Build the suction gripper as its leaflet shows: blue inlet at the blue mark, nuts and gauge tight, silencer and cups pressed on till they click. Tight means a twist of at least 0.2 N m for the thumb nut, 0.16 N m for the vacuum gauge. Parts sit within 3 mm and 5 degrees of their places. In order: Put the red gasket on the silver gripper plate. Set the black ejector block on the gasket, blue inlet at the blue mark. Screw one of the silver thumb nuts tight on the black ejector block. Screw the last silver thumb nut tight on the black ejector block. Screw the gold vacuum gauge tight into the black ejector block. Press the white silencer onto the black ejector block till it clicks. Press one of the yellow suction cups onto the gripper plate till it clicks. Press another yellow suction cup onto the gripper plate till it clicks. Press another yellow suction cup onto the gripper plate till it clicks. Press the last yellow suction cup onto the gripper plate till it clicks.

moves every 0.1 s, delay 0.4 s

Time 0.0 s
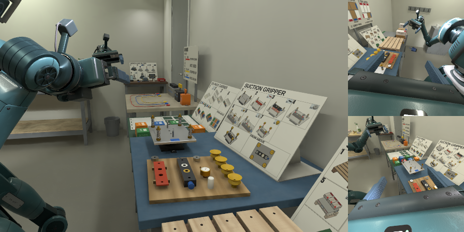C514 R457511389520525595596476486110e402556326 L430503491530522407405514472110e357540544

hold
B504502500
B516506500
B530512500
B543517500
B550520500
B552521500
B547519500
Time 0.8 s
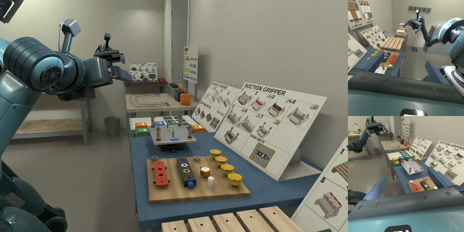C514 R461510393521525595596475486110e406556331 L434503495530522407405514472110e361540549

B537515500
B524510500
hold
hold
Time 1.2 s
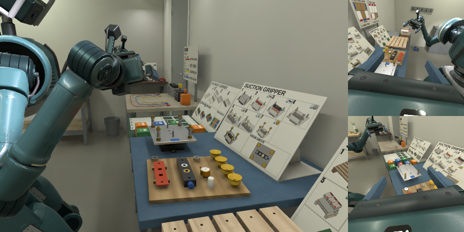C514 R477511411520526594596476486110e421556348 L450504514530522407405513472110e376540567

hold
hold
hold
hold
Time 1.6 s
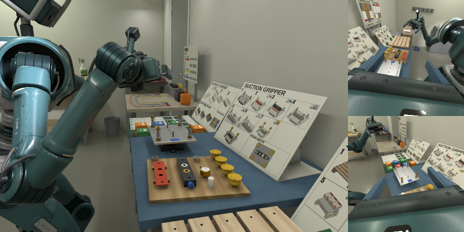C514 R481511416520526595596476486110e425556353 L454503519530522407405514472110e381540572

hold
R503510500496499501460 L499500501
R506523501490498503460 L499500503
R509541501482496506460 L498500505
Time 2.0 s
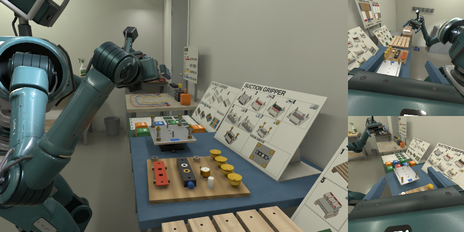C514 R481511416520525595596476486110e425556353 L454503518530522407405514472110e381540572

R512557501475495507460 L497500507
R512566501472494508461 L496500509
R511568501470493509500 L495500510
R508566500471494509500 L494500510
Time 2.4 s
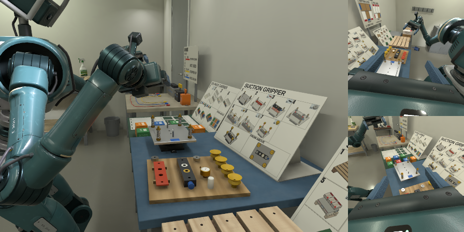C514 R483520416516540590597478492089e425553351 L453503519530522407405514472110e380540572

R506561499473495508500 L495500510
R503552499479496506500 L496500509
R503543499485497504500 L496500508
R502530500492499502500 L497500506
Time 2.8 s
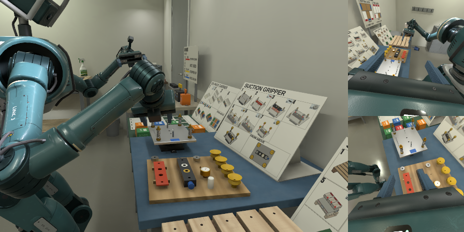C514 R488549417501575567599491509053e431541344 L451503523530522407405514472110e378540573

R501519500 L498500504
R500509500499500500500
hold
hold
